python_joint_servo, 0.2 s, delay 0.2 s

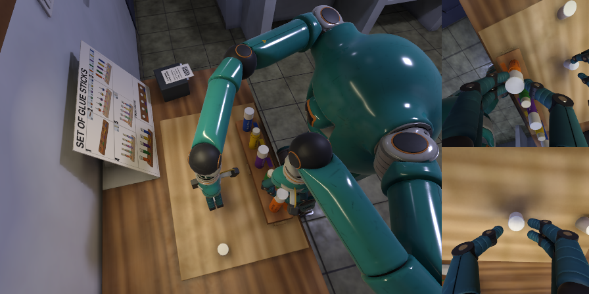R joints 127 10 -85 50 103 -85 -30, 532 152 62, -1 1 -100, -11 99 1, 40, tips 0 -29 145, 12 28 147, -12 28 146. L joints 105 88 -49 135 -67 98 51, 354 227 163, 0 0 -100, 91 -41 1, 22, tips 0 21 145, 12 -18 146, -12 -19 146. Torso joints 376. Base. Camera 545 392 780, -9 -48 -87, -98 22 -1
right.servo_j([2.215, 0.180, -1.476, 0.875, 1.792, -1.490, -0.530])
right.gripper.move(0.040)
right.move_thumb(0.000, -0.029, 0.145)
right.move_index(0.012, 0.028, 0.147)
right.move_middle(-0.012, 0.028, 0.146)
left.servo_j([1.829, 1.541, -0.861, 2.359, -1.161, 1.712, 0.897])
left.gripper.move(0.022)
left.move_thumb(0.000, 0.021, 0.145)
left.move_index(0.012, -0.018, 0.146)
left.move_middle(-0.012, -0.019, 0.146)
torso.move(0.376)
base.move(0.000, 0.000, 0.000)

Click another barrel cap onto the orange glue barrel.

right.move_index(0.012, 0.029, 0.146)
right.move_middle(-0.012, 0.029, 0.146)
left.servo_j([1.769, 1.544, -0.881, 2.391, -1.224, 1.665, 0.895])
left.gripper.move(0.007)
left.move_thumb(0.000, 0.003, 0.138)
left.move_index(0.012, -0.004, 0.141)
left.move_middle(-0.012, -0.006, 0.142)
